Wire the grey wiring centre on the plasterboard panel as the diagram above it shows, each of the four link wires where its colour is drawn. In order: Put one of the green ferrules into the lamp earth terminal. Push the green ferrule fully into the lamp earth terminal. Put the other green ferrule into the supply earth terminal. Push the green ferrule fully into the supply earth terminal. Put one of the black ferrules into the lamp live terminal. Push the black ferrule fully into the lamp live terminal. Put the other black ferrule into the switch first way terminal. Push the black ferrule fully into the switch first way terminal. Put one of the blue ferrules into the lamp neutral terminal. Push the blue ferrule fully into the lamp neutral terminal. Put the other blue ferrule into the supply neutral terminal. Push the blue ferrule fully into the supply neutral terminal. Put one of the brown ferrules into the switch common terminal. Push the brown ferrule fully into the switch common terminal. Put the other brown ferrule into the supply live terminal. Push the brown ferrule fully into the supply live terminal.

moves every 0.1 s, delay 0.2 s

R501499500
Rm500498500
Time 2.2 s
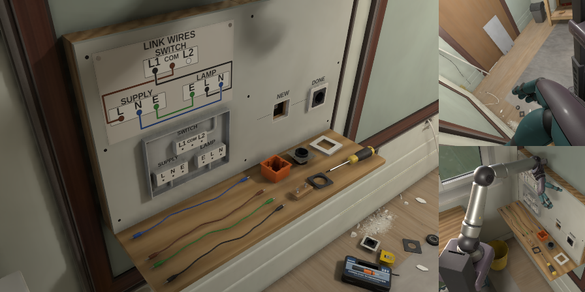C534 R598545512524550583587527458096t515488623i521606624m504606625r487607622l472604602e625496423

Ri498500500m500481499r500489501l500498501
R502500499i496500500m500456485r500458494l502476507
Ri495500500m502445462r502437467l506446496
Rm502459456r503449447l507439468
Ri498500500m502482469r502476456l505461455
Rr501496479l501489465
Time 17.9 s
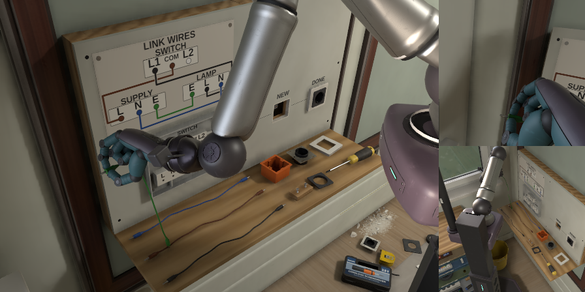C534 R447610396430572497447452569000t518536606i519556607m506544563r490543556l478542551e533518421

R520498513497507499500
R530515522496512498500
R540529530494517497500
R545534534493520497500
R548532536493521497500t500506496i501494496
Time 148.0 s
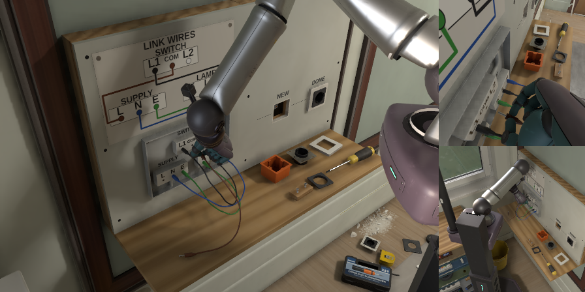C534 R487651459452584525577526559000t519536606i519555608m506545562r490543555l478542550e541535458

R496500506t500508496
R497499505
R498498504499499500500
R498497503498499499500t501509496i501491495
R499496503498499498500t502511495i502489494
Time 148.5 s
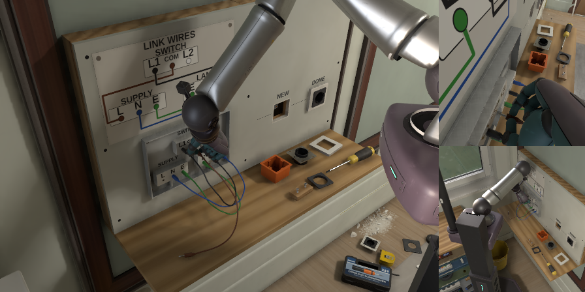C534 R485651462453585523576526559000t517536606i519555608m506545562r490543555l478542550e542537460

R499495502498499497500t502512494i503488493
R500495502498500498500t501511494i502489493
R500495503498500498500t502512493i503488492
Rt502514492i503486491
R500497501t502515491i500485490
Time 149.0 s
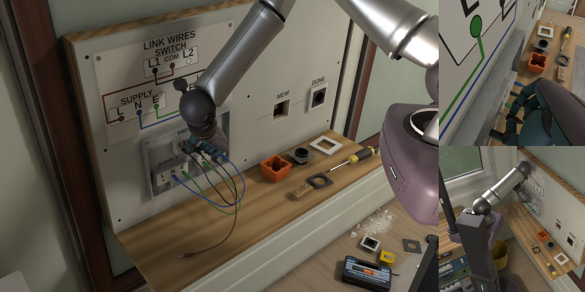C534 R485650463455587520576526559000t517537606i521555609m506545562r490543555l478542550e543537461

Rt502511494i503489493
Rt501507496i502492495
hold
hold
hold
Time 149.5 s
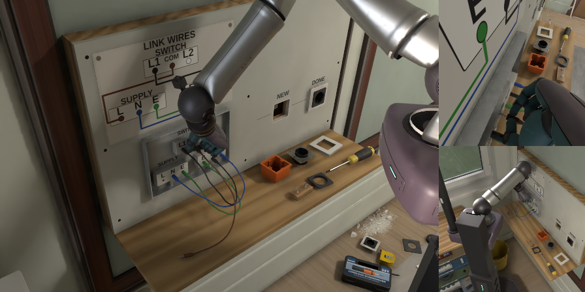C534 R485649463456588519576526559000t517536607i519555609m506545562r490543555l478542550e543536461

Rt501509495i501490494m500500501l500500501
Rt502514492i502486491r500500501
R500499501t502516490i503484489
R500499502t502514492i503485490
R499499503
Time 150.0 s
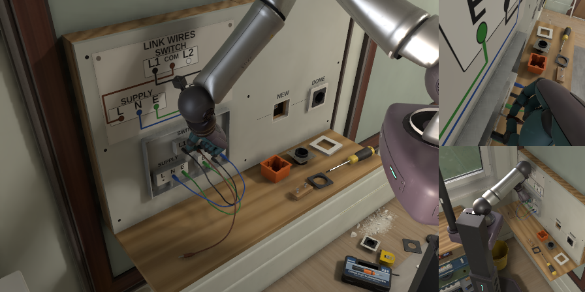C534 R484649463456588519576526559000t517536606i519555609m506545563r490543556l478542551e543536461

R498499503
R497498504t502517490i503483488
R496498505t503520487i504480485
R496498505t504522485i505478483
R496499505t505524482i505476479
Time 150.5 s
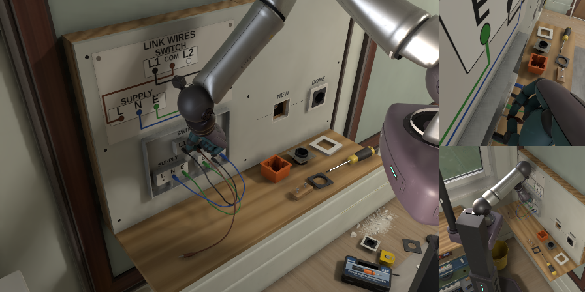C534 R484649464456588519576526559000t516537606i519556609m506545563r490543556l478542551e543537461

R496499505t506526480i507474476r499501499
Rt506527479i507473475
hold
hold
R497498505
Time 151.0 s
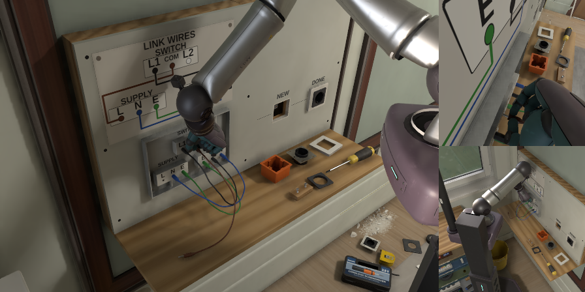C534 R484649464456588519576526559000t515538606i518556609m506545563r490543556l478542551e543537461

R497497506
hold
hold
R498498505
R498498505
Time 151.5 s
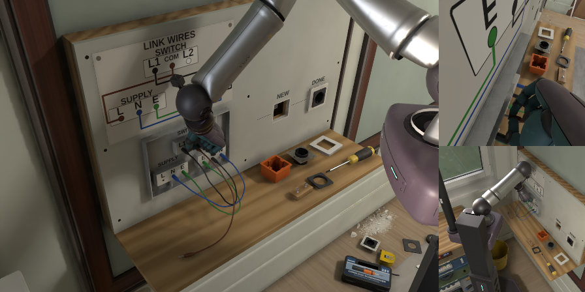C534 R483649465456588519576526559000t515538606i518557609m506545563r489543556l478542551e543537462

Rt507525481i508472474
hold
hold
R500498502t503514492i504483489
R503498499t499500500i500499500
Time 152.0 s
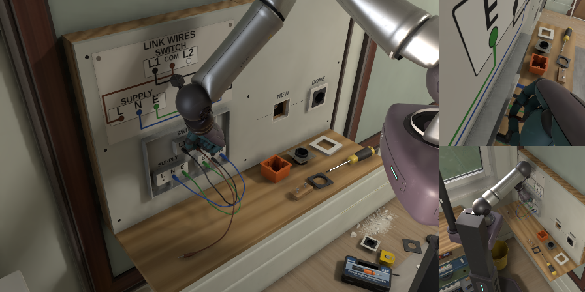C534 R483649465456588519576526559000t515538606i518557609m506545563r489543556l478542551e543537462

R506499493501501501500t500498500i500502500
R510501488501502502500t500496500i499505500
R512503484t501495500i499506499m500499503r500499502l500500501
R511504485501501501500t502496500m500498506r500498506l501498505
R508503489t502498500i500501499m500498508r500499504l501499503
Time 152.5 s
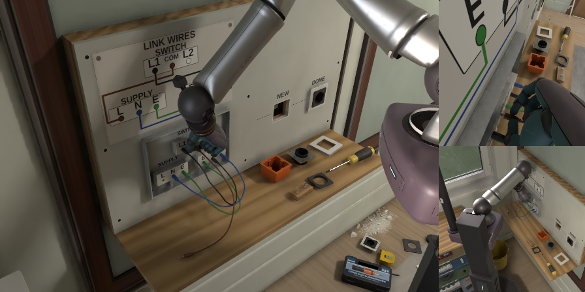C534 R485649463455587520577526558002t514535606i518560609m506545563r489543556l478542551e543536461

Rt502500500i500499499m500499507r501497504l501498505
Rm500500505r501498504l501499504
Rr500499505
hold
Rl500500501
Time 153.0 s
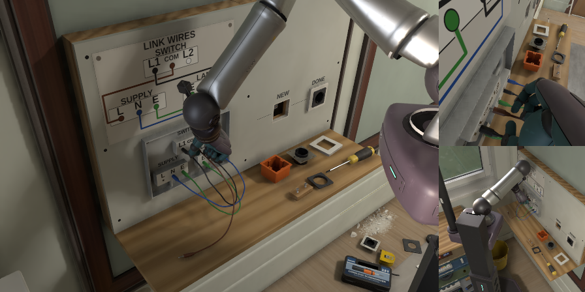C534 R487650459455587521577526558005t517533606i518562608m507543573r490540564l479539558e542536460

R501500500t501504501i501495500r500500501
R501500501
R500500501t500504500i500495500
R500499501i501495500
Ri501495500
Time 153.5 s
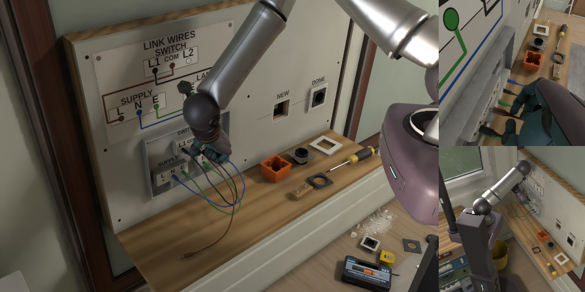C534 R487650459455587521577526558000t518536607i519557608m507543574r490540566l478539559e542536460

R500499501t500496500i501495499
R499499502t500498500i500499499
R498499504t501505497i501494496m500500499r500500499l500500499
R498499505t501510495i501492495m500500497r500500497l501500497
R497498506
